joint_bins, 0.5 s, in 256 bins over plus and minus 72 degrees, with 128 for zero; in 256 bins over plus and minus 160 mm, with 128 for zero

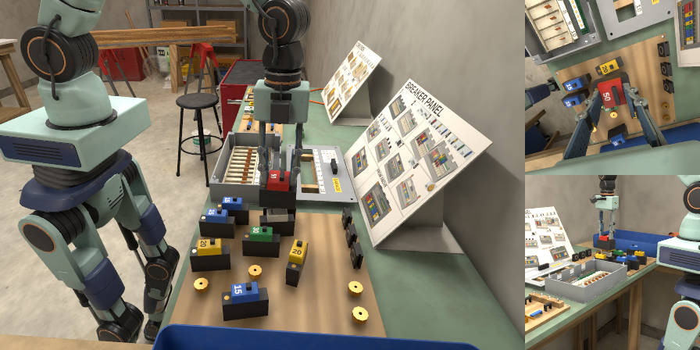R joints -10 30 -19 107 13 45 68, 504 -46 155, 1 -1 -100, 100 9 1, 43. Torso joints 451. Base. Camera 580 -583 486, -17 83 -53, 98 21 1

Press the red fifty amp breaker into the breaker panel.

100 116 130 147 124 120 157 60 128 128 128 128
